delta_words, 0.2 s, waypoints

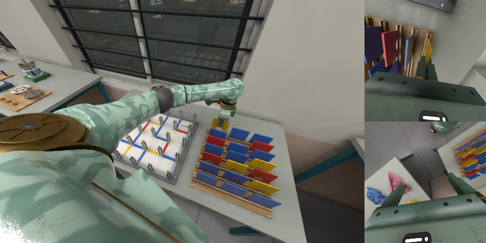R 529 131 -95, 0 100 0, -76 0 65, 110. L 201 486 429, 0 100 0, 37 0 93, 3. Base. Head 41 48. Camera 592, 0 74 67, 100 0 0

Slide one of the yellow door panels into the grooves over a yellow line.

R left 1 down 1 tipaway 0 L left 10 up 70 tipaway 0 close 3 B500500500 E497500
